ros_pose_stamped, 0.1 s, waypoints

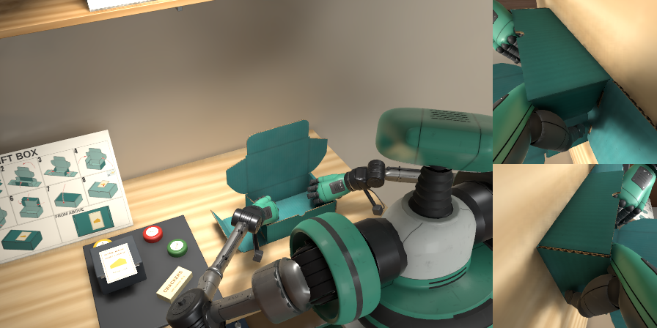R 522 -85 884, 71 -3 -71, 2 100 -2, 5, tips 14 37 124, 21 57 123, 4 57 124, -12 58 121, -28 59 109. L 531 127 883, 77 6 -63, 0 100 9, 0, tips 15 -39 124, 22 -53 126, 3 -50 124, -12 -48 120, -28 -50 109. Base. Camera -448 554 1912, 73 -30 -61, -41 -91 -4
right_pose: {position: {x: 0.5224, y: -0.0848, z: 0.8844}, orientation: {x: 0.005, y: 0.924, z: -0.013, w: 0.383}}
right_gripper: {position: 0.0046}
right_thumb: {thumb_x: 0.0138, thumb_y: 0.0374, thumb_z: 0.1237}
right_index: {index_x: 0.0212, index_y: 0.0568, index_z: 0.1231}
right_middle: {middle_x: 0.0039, middle_y: 0.0572, middle_z: 0.1238}
right_ring: {ring_x: -0.0124, ring_y: 0.0576, ring_z: 0.1210}
right_little: {little_x: -0.0280, little_y: 0.0591, little_z: 0.1095}
left_pose: {position: {x: 0.5314, y: 0.1270, z: 0.8828}, orientation: {x: 0.020, y: 0.903, z: 0.041, w: 0.428}}
left_gripper: {position: 0.0000}
left_thumb: {thumb_x: 0.0151, thumb_y: -0.0395, thumb_z: 0.1235}
left_index: {index_x: 0.0220, index_y: -0.0534, index_z: 0.1256}
left_middle: {middle_x: 0.0032, middle_y: -0.0502, middle_z: 0.1241}
left_ring: {ring_x: -0.0121, ring_y: -0.0478, ring_z: 0.1201}
left_little: {little_x: -0.0277, little_y: -0.0498, little_z: 0.1092}
base: {forward: 0.0000, left: 0.0000, turn_left: 0.000}

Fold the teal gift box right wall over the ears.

right_pose: {position: {x: 0.5220, y: -0.0838, z: 0.8795}, orientation: {x: -0.005, y: 0.919, z: -0.011, w: 0.394}}
right_gripper: {position: 0.0000}
right_thumb: {thumb_x: 0.0172, thumb_y: 0.0600, thumb_z: 0.1139}
right_index: {index_x: 0.0207, index_y: 0.0517, index_z: 0.1214}
right_middle: {middle_x: 0.0047, middle_y: 0.0541, middle_z: 0.1226}
right_ring: {ring_x: -0.0124, ring_y: 0.0556, ring_z: 0.1200}
left_pose: {position: {x: 0.5322, y: 0.1266, z: 0.8802}, orientation: {x: 0.020, y: 0.903, z: 0.042, w: 0.428}}
left_thumb: {thumb_x: 0.0141, thumb_y: -0.0593, thumb_z: 0.1147}
left_index: {index_x: 0.0203, index_y: -0.0408, index_z: 0.1204}
left_middle: {middle_x: 0.0040, middle_y: -0.0450, middle_z: 0.1211}
left_ring: {ring_x: -0.0115, ring_y: -0.0461, ring_z: 0.1196}
left_little: {little_x: -0.0276, little_y: -0.0497, little_z: 0.1092}
base: {forward: 0.0000, left: -0.0008, turn_left: -0.001}
